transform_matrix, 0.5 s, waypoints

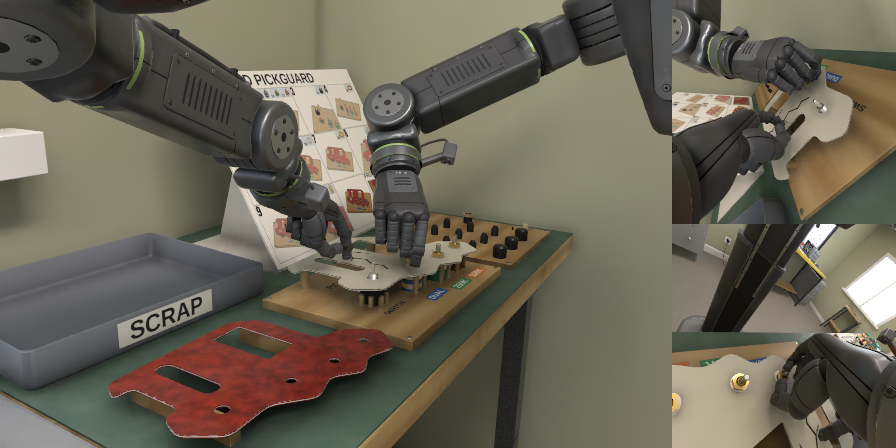R 439 -24 29, -6 4 -100, -83 55 7, 3, tips 15 29 90, 15 52 91, 5 36 57, -8 33 51, -18 33 46. L 496 79 34, 15 -3 -99, -32 94 -8, 0, tips 28 -66 80, 24 -93 102, 5 -33 54, -8 -32 50, -19 -32 46. Base. Camera -69 461 273, 78 -57 -26, -59 -81 1
right matrix: -0.548 -0.835 -0.057 0.439 -0.837 0.546 0.043 -0.024 -0.005 0.071 -0.997 0.029; gripper: 0.003; thumb: 0.015 0.029 0.090; index: 0.015 0.052 0.091; middle: 0.005 0.036 0.057; ring: -0.008 0.033 0.051; little: -0.018 0.033 0.046
left matrix: -0.936 -0.318 0.151 0.496 -0.326 0.945 -0.031 0.079 -0.133 -0.078 -0.988 0.034; gripper: 0.000; thumb: 0.028 -0.066 0.080; index: 0.024 -0.093 0.102; middle: 0.005 -0.033 0.054; ring: -0.008 -0.032 0.050; little: -0.019 -0.032 0.046
base: 0.000 0.000 0.000

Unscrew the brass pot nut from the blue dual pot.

right matrix: -0.500 -0.864 -0.057 0.439 -0.866 0.499 0.035 -0.025 -0.002 0.067 -0.998 0.029; gripper: 0.008; thumb: 0.015 0.025 0.090; index: 0.015 0.055 0.090; middle: 0.005 0.036 0.058; ring: -0.008 0.034 0.053; little: -0.018 0.033 0.047
left matrix: -0.936 -0.319 0.150 0.496 -0.326 0.945 -0.024 0.079 -0.134 -0.071 -0.988 0.033; thumb: 0.027 -0.066 0.080; index: 0.024 -0.091 0.102; ring: -0.008 -0.032 0.049; little: -0.018 -0.032 0.046
